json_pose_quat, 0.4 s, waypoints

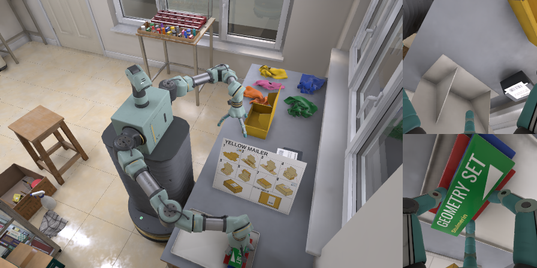R 627 -333 800, 0 0 -100, -100 0 0, 66, tips 0 -47 147, 33 19 145, -32 20 146. L 439 263 940, 10 -11 -99, 29 95 -8, 142, tips 0 102 133, 88 -51 134, -88 -51 134. Base. Camera 660 -762 2036, -27 61 -75, 93 37 -3
{"right": {"position": [0.627, -0.333, 0.800], "rotation": [0.001, -0.707, 0.707, 0.000], "gripper": 0.066, "thumb": [0.000, -0.047, 0.147], "index": [0.033, 0.019, 0.145], "middle": [-0.032, 0.020, 0.146]}, "left": {"position": [0.439, 0.263, 0.940], "rotation": [0.058, 0.144, 0.987, -0.047], "gripper": 0.142, "thumb": [0.000, 0.102, 0.133], "index": [0.088, -0.051, 0.134], "middle": [-0.088, -0.051, 0.134]}, "base": [0.000, 0.000, 0.000]}

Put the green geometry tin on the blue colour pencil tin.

{"right": {"rotation": [0.001, -0.710, 0.704, 0.000], "gripper": 0.076, "thumb": [0.000, -0.053, 0.147], "index": [0.037, 0.023, 0.146], "middle": [-0.037, 0.023, 0.146]}}
